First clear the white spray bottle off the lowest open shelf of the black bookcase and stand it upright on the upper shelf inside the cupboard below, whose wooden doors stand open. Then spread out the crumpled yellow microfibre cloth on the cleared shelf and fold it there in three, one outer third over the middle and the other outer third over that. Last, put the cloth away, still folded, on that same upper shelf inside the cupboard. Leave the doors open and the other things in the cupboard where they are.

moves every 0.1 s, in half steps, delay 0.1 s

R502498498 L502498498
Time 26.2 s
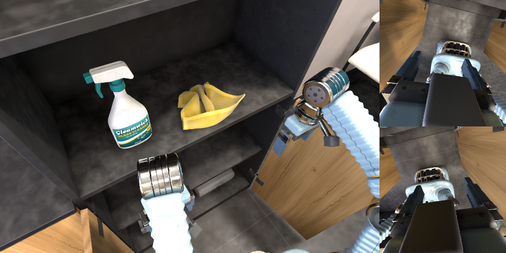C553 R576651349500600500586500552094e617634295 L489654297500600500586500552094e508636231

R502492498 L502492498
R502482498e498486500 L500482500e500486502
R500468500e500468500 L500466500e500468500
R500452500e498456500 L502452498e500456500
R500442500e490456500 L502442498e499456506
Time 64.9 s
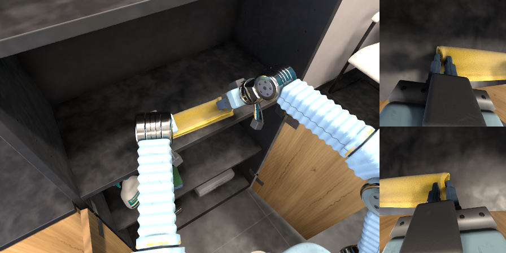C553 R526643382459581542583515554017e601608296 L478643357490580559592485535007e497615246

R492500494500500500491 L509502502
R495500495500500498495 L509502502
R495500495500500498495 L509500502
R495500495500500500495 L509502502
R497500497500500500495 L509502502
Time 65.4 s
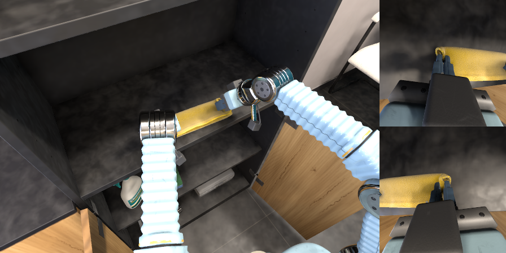C553 R524643381459581542583514554009e599608295 L479643358490580559592486536005e497615247

R499498496500500498495 L506498501498500500500
R503480493503504493500 L505482497497496505500
R508462492506508490500 L504462491494492510500
R510454491506508488500 L501452487494490512500
R511460493504508491500 L501458487496492509500
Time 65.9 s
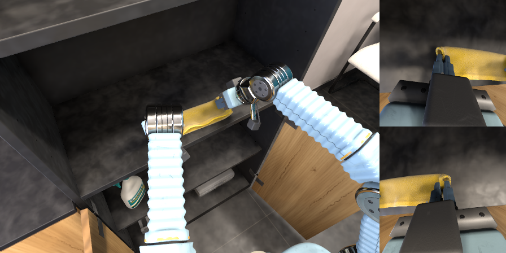C553 R525639380464581545585510551009e598608294 L480639357485581556592490539005e499615248

R505474497 L501476494497496507500
R503488497 L501488496
hold
L502498498500498500500
L502498500
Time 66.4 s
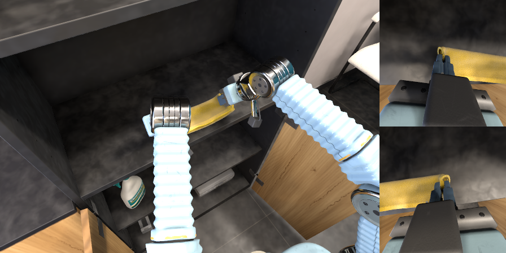C553 R526635379467582547587506549009e596608293 L480635356480582554591494541005e501614250

hold
hold
hold
R508488490503498495500 L510488481499494504500
R517482478505496493500 L523480464497488507500
R534478459505494493500e528484469 L542476441495484507500
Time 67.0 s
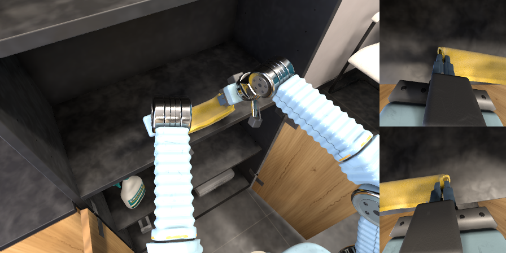C553 R526635379468582547587505549009e596608293 L480635355479582553590495543005e502614249

R550482448500496492500e549478462 L556482430495486505500
R567490433496496493500e572476463 L568492421495490503500
R576502429492498494500e591478469 L575502423494494499500
R572526438490498494500 L570524437493498497500
R561548453490498492500 L561546453493498497500
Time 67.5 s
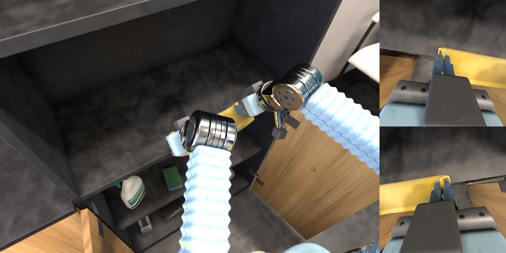C553 R539632365471584546585500553009e612603284 L495632338471582548586500552005e508607234

R546574477492500494500 L544574478495498495500
R534594498493500495500 L532594497495500495500
R525606509495500497500 L524606507495500495500
R523608511495500497500 L523608511493500497500
R523610509495500497500 L523610511495500497500
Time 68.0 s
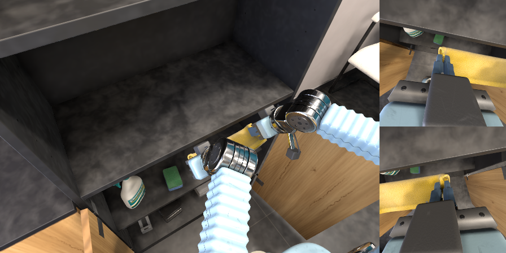C553 R550652361475588541585500553009e626602286 L506652333473585544585500552005e509606228

R525610511495500497500 L523610511495500497500
R523608511495500497500 L521610512495500497500
R523608511495500497500e459500507 L521610512495500497500e487516550
R523610511495500497500 L521610512495500497500
R522608514495500497500 L522608514495500497500
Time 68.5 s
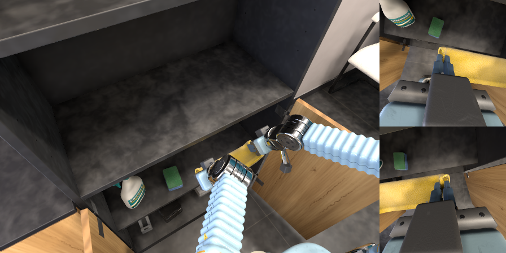C553 R555681364477590537585500553009e622603288 L511681337475588540585500552005e507608238

R521606522495502497500 L521606520495500497500
R517602531495502497500 L517604529495500497500
R514598542495500497500 L512598542
R508594554495500497500 L508594554498500498500
R502586561495500497500 L502586561
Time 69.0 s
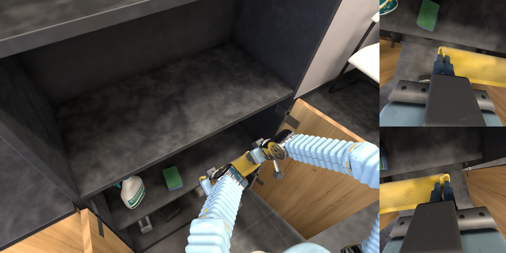C553 R560709371480592533585500552009e608607298 L515708344477590537585500552005e506615256

R495578567495500497500 L493578567500502500500
R479562577500500500500 L476562575502500502500
R462546585 L462546585505500503500
R449532590505500503500 L449532590507498503500
R445524591507500505500 L445526591507498505500
